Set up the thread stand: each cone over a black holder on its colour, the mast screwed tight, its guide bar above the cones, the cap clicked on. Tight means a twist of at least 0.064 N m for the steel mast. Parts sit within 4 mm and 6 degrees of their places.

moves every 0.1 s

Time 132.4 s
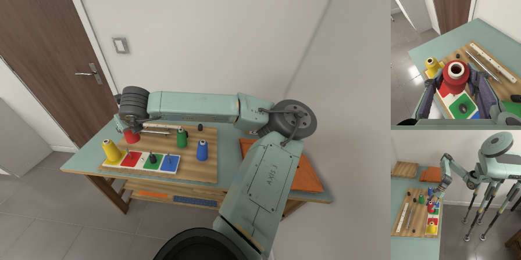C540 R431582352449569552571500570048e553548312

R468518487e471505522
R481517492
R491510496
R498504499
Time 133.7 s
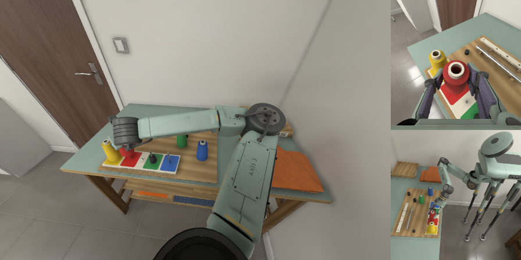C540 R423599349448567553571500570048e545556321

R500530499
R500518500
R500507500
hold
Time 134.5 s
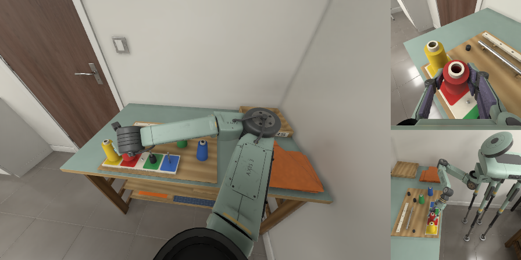C540 R423603349448567553571500570048e545558321

R500454500e501475491
R501459502e502481492
R504467506e505488493
R512482518e512499493
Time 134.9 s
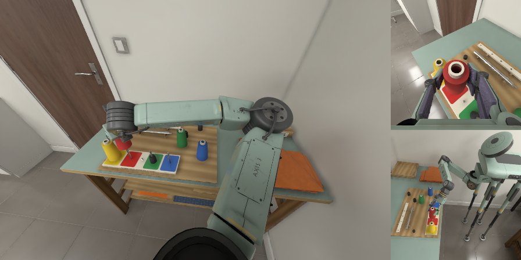C540 R424585350448567553571500570048e546549318

R521494531
R526507538
R527516540
R523524534
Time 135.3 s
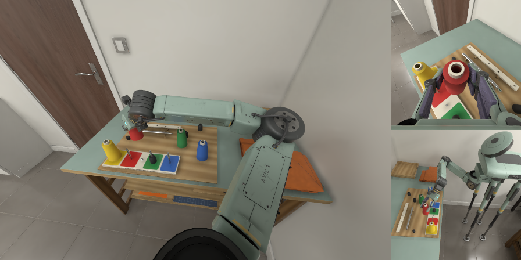C540 R434587364448567553571500570048e554556315

R521532529
R513537518
R508538510
R503534503
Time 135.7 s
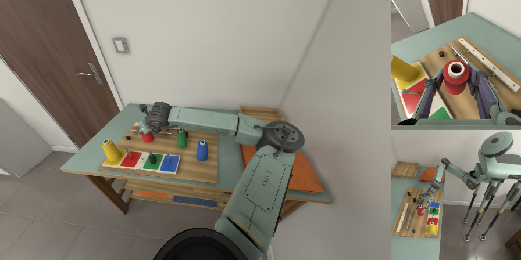C540 R440602373448567553571500570048e558566314

R501527500
R500517499
R500511500
R500505500
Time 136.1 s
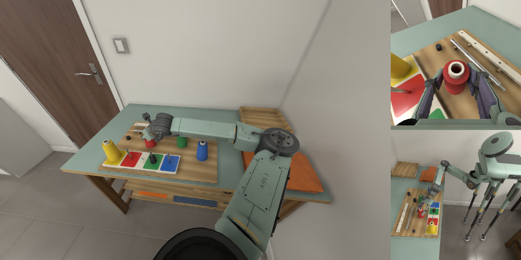C540 R441611374448567553571500570048e559572315

R500503500
hold
hold
R500501500500500500518
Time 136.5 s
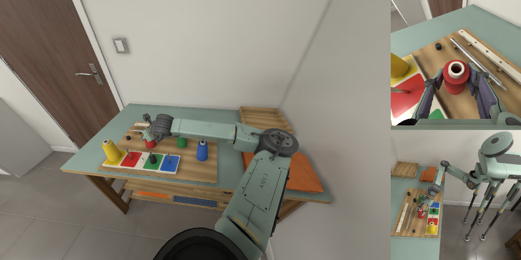C540 R441612374448567553571500570048e559572315

hold
R500500500
hold
hold
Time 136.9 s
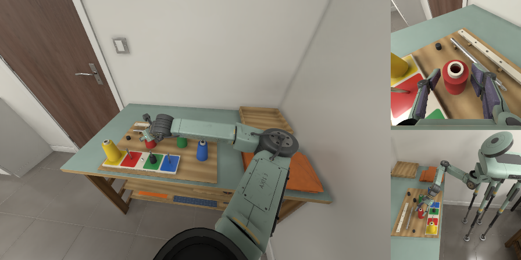C540 R441612374448567553571500570067e559572315

hold
R500497500
R500483500
R501467500e499478497
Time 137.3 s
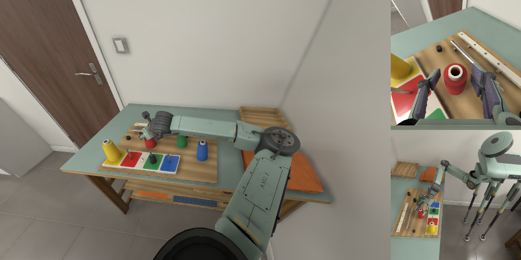C540 R441607374448567553571500570067e559571314

R506457503499502500500e501472494
R515457508499505500482
R529471515499509500500
R541486521499513499500
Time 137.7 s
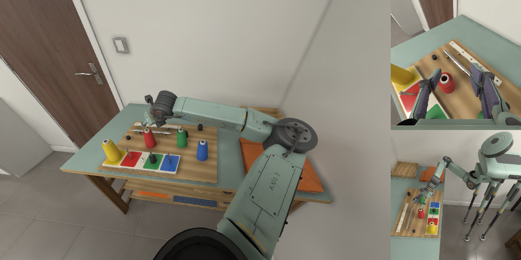C540 R450592378454568557578500562059e561560311

R547498525498516499500
R547505525498516499500
R548509525498517499500
R547512523499516499500
